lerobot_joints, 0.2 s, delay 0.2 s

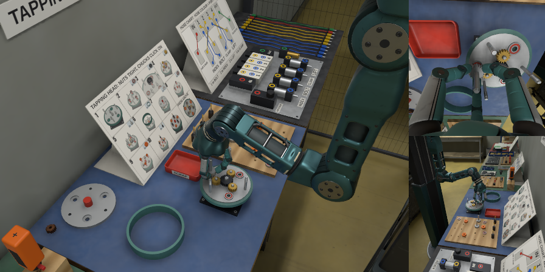R joints -11 -6 115 -16 -73 -156, 402 34 77, 0 0 -100, -97 23 0, 23, tips 0 -20 152, 17 10 152, -17 10 152. Torso joints 827. Base. Camera -31 573 846, 47 -56 -68, -77 -64 -1
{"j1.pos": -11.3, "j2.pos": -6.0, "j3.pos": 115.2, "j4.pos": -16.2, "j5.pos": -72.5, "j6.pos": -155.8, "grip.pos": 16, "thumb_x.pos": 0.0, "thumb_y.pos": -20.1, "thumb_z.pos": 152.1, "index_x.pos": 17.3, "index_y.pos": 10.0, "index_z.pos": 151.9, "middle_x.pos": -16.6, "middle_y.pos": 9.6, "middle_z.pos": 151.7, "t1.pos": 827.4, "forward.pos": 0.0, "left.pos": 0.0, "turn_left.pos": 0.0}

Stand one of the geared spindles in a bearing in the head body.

{"j1.pos": -11.2, "j2.pos": -6.2, "j3.pos": 114.7, "j4.pos": -16.2, "j5.pos": -71.8, "j6.pos": -155.4, "grip.pos": 5, "thumb_x.pos": 0.0, "thumb_y.pos": -7.4, "thumb_z.pos": 146.2, "index_x.pos": 1.5, "index_y.pos": 0.1, "index_z.pos": 143.1, "middle_x.pos": -1.7, "middle_y.pos": 1.6, "middle_z.pos": 143.7, "t1.pos": 827.4, "forward.pos": 0.2, "left.pos": 0.0, "turn_left.pos": 0.0}
